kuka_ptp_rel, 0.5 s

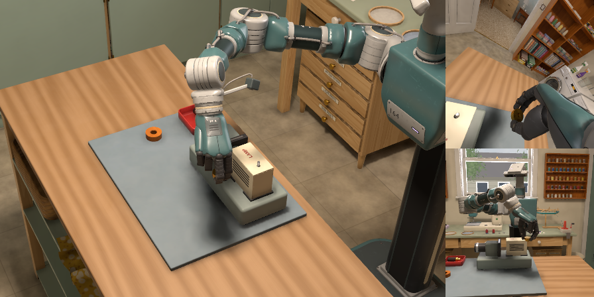R joints 99 33 -83 75 111 -70 -27, 617 -33 194, 0 0 -100, 35 94 0, 20, tips 15 26 125, 24 60 125, 6 62 126, -10 42 56, -22 42 51. Torso joints 586. Base. Camera 1270 984 1304, -41 -64 -65, -85 52 3

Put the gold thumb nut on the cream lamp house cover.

PTP_REL {A1 -2.52, A2 -5.05, A3 7.24, A4 -4.45, A5 14.26, A6 -29.73, A7 -42.99}
GRIP(5.1)
SET_torso({t1 -1.2})
